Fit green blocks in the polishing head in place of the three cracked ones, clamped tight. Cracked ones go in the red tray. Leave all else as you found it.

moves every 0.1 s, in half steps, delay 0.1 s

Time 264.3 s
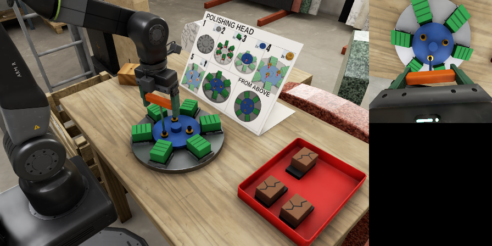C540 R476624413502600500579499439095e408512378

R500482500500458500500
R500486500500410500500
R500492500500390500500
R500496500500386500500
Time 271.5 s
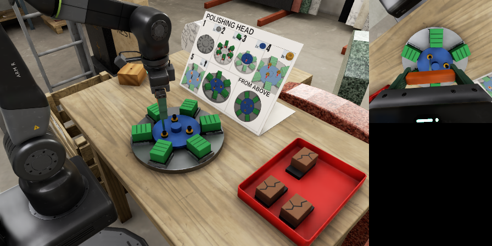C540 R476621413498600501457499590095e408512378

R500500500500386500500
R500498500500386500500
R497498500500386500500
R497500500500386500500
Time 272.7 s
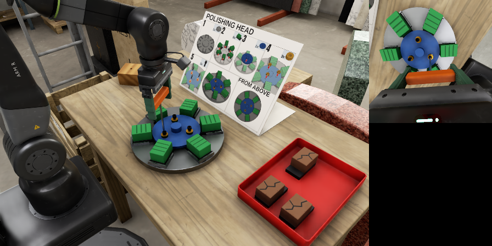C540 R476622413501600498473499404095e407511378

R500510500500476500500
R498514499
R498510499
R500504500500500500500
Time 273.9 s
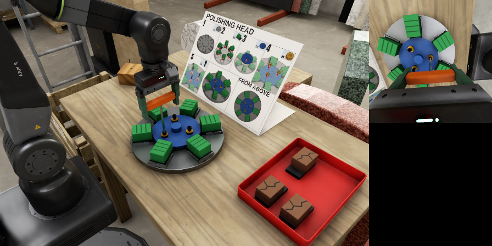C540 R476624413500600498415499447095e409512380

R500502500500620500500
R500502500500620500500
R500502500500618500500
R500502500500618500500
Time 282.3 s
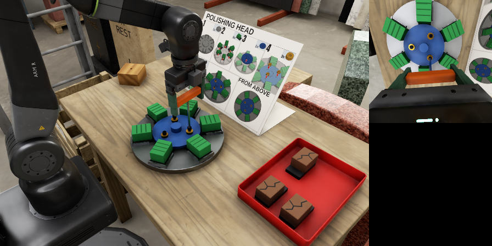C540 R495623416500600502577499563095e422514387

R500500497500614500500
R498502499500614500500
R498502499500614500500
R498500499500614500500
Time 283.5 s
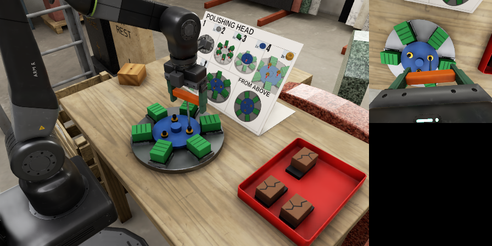C540 R495623416502600500579499439095e422514387

R498492499
R498484499500492500500
R498482499500452500500
R498486499500412500500
R500492500500392500500
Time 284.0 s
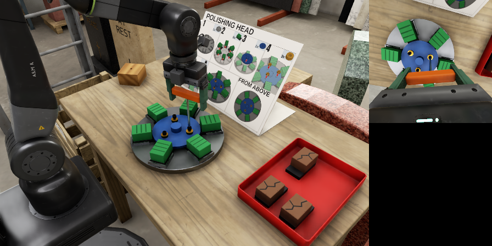C540 R495621415502600501588499452095e421514386

R500498500500388500500
R500500500500388500500
R500500500500390500500
R498498499500390500500
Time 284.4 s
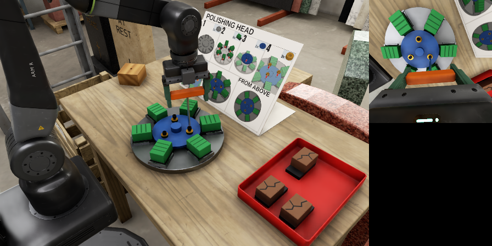C540 R495620415501600502595499532095e421514386

R497498500500388500500
R497498500500388500500
R499500502499388502500
R500498500500388500500
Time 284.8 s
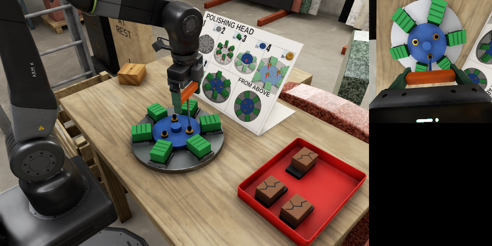C540 R495620416499600502540499592095e421514386

R500498500500388500500
R498498499500388500500
R497500500500388500500
R497498500500388500500
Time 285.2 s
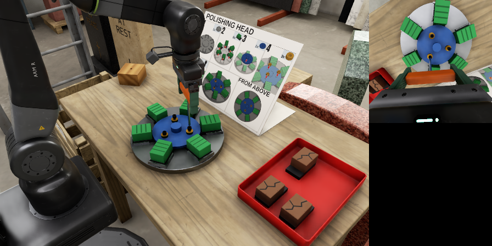C540 R495620416498600500449499586095e422514387

R498498499500388500500
R498498499500388500500
R498500499500388500500
R498500499500388500500
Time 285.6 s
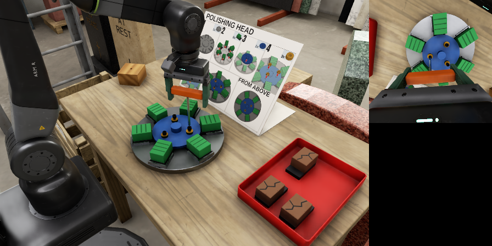C540 R495620416498600499404499529095e422514387

R498498499500388500500
R498498499501388498500
R498498499501388498500
R498500499500388500500
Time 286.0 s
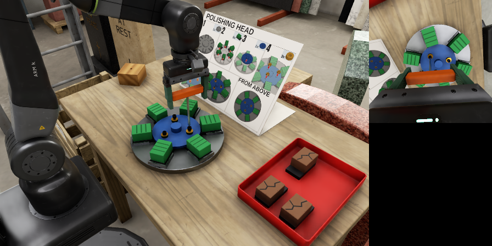C540 R495620416500600498421499439095e421514386

R498502499500394500500
R498506499500420500500
R498508499500450500500
R498512499500476500500
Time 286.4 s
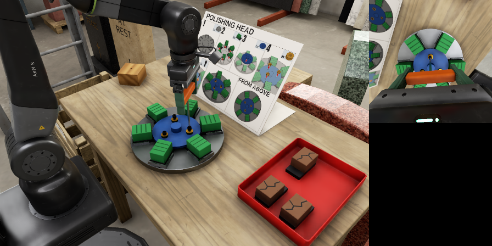C540 R495621415501600498473499404095e421514386

R498512499500492500500
R498508499
hold
hold
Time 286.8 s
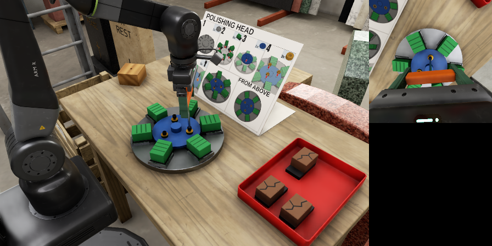C540 R495623415501600499484499401095e422514387

R497500500500550500500
R497500500500598500500
R497500500500616500500
R500500500500618500500
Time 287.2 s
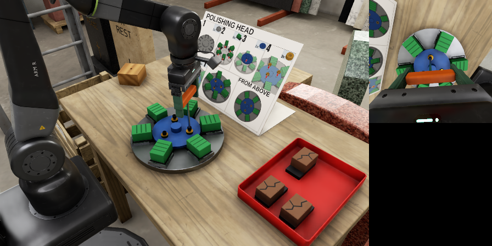C540 R495623416501600498450499413095e422514387

R500500500499618502500
R500500500500618500500
R498500499500618500500
R498502499500618500500
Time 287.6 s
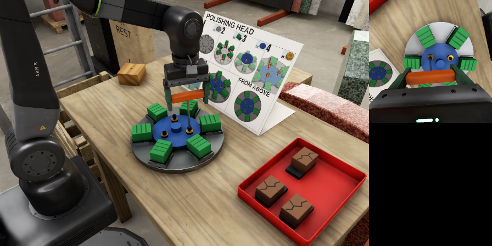C540 R495623416499600498400499495095e423515388

R500502500500618500500
R500500500500618500500
R500502500500618500500
R498502499500620500500
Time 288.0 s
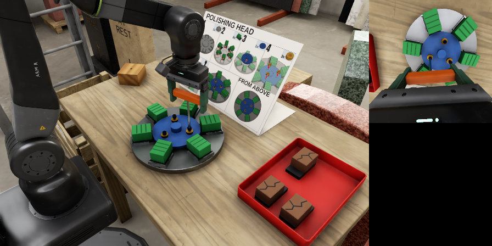C540 R495623416498600500425499567095e424515388

R498502499500620500500
R498502499500618500500
R498502499500618500500
R498502499500618500500
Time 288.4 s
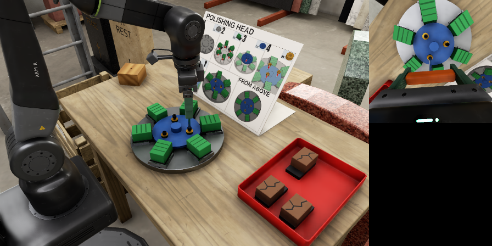C540 R495623416498600501506499600095e423514387

R498500499500618500500
R500500500500618500500
R498500499500618500500
R498500499500618500500
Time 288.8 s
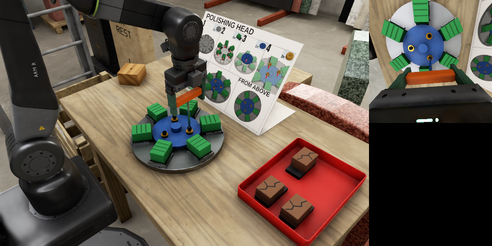C540 R495623416500600502581499558095e422514387

R498500499500618500500
R498500499499618502500
R498500499499618502500
R498500499500610500500
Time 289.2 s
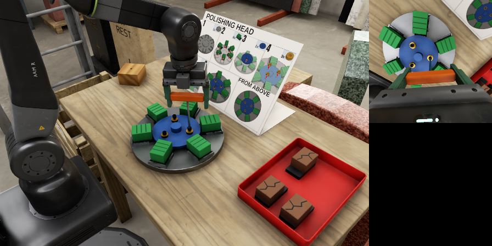C540 R495623415501600502596499474095e422514387

R497492500498570499500
R498484499498518499500
R498482499500456500500
R498486499502408501500
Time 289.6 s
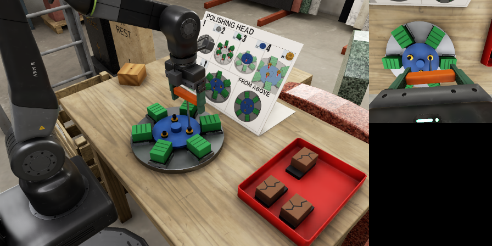C540 R495622416502600500571498430095e421514386

R500492500500390500500
R500498500500386500500
R500500500500386500500
R500500500500386500500
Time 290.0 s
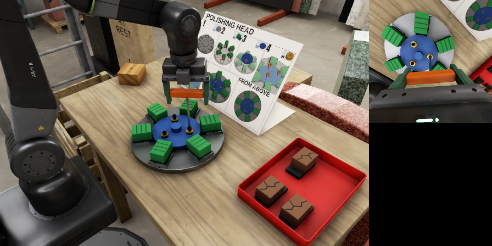C540 R495620415501600501600499498095e421514386

R499498502500386500500
R497498500500386500500
R498498499500386500500
R498498499500386500500
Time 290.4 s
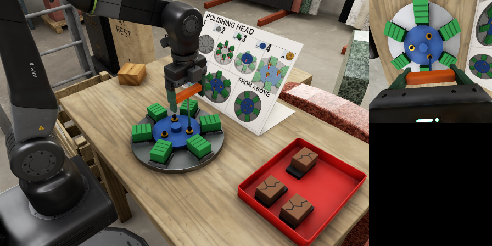C540 R495620416500600502558499581095e421514386

R498500499500386500500
R499500502500386500500
R499498502500386500500
R498498499500386500500
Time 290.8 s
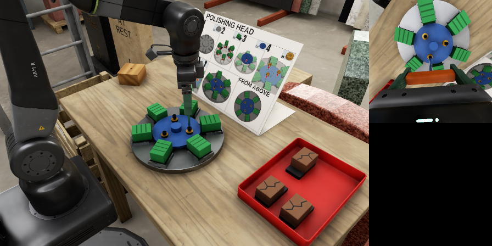C540 R495620416498600501487499599095e422514386

R498498499500386500500
R498498499500386500500
R497498500500386500500
R498500499500386500500
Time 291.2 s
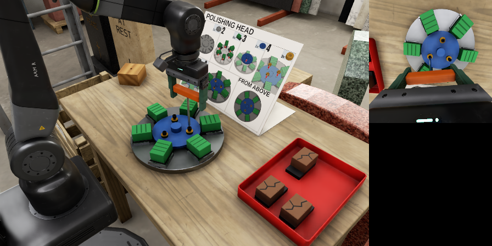C540 R495620416498600499416499555095e422514387

R498500499500386500500
R498498499500386500500
R498498499501386498500
R498498499501386498500
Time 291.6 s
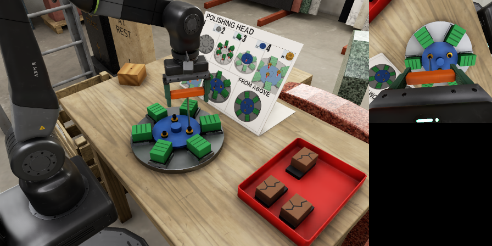C540 R495620416499600498404498472095e422514387

R498500499500386500500
R498502499500392500500
R498506499500418500500
R498508499500448500500
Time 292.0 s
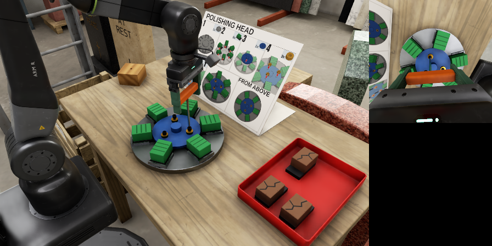C540 R495620416501600498457499410095e421514387

R500512500500476500500
R500512500
R498508499
R498502499500500500500
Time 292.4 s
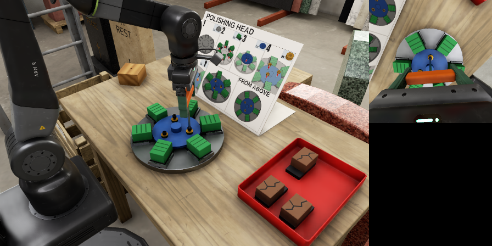C540 R495623416501600498479499402095e422514387

hold
hold
R497500500500548500500
R497500500500598500500
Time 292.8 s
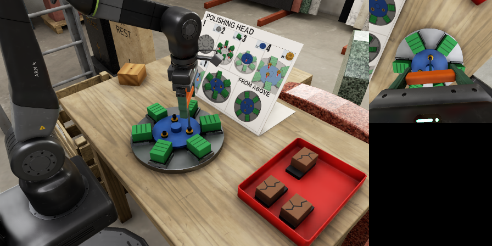C540 R495623416501600499475499403095e422514387

R497500500500616500500
R498500499500616500500
R500500500500616500500
R500502500500618500500
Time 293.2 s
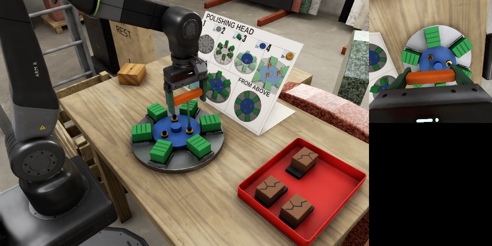C540 R495623416500600498406499466095e423515388

R500502500500618500500
R500500500500618500500
R500500500500618500500
R498500499500616500500
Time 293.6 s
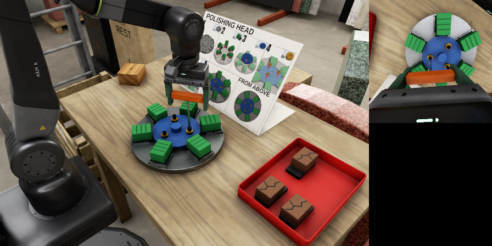C540 R495623416498600499409499542095e424515388

R498500499501616498500
R498500499500618500500
R500500500500618500500
R500500500500618500500
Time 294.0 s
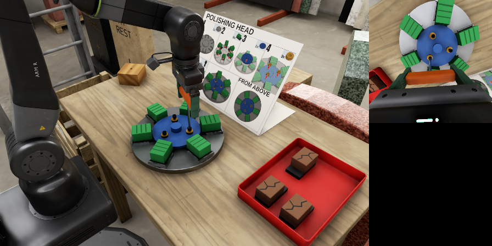C540 R495623416498600501485499599095e423515387

R500500500500618500500
R498500499500616500500
R498500499500616500500
R498500499500618500500
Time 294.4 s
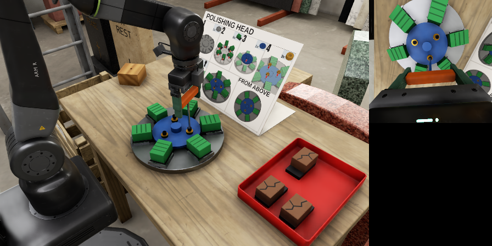C540 R495623416499600502558499581095e423514387

R498500499500618500500
R498500499500618500500
R498500499500616500500
R498500499500616500500
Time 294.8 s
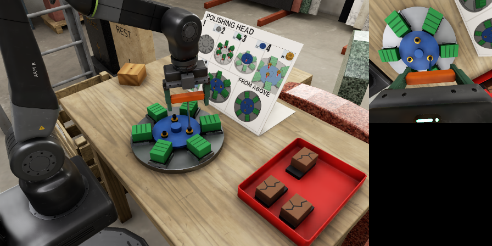C540 R495623416501600502600499506095e422514387

R498500499500618500500
R498500499500610500500
R498492499500568500500
R498484499500516500500
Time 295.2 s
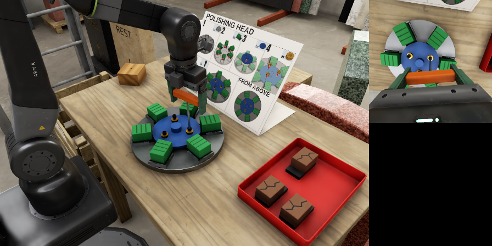C540 R495623415502600501571499430095e422514387

R498482499500456500500
R500486500500410500500
R500492500500390500500
R500496500500386500500
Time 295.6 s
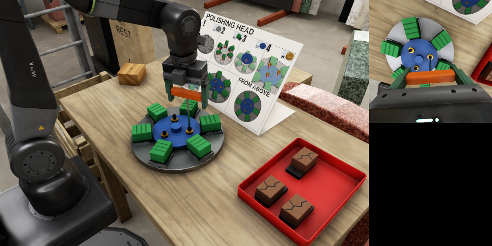C540 R495620415501600501594499467095e421514386

R500500500500386500500
R499500502500386500500
R497498500500386500500
R498498499500386500500
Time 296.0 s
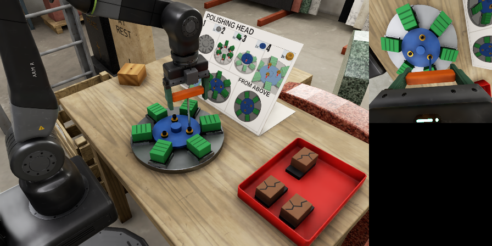C540 R495620416500600502587499550095e421514386

R498500499500386500500
R498500499500386500500
R499498502500386500500
R499498502500386500500
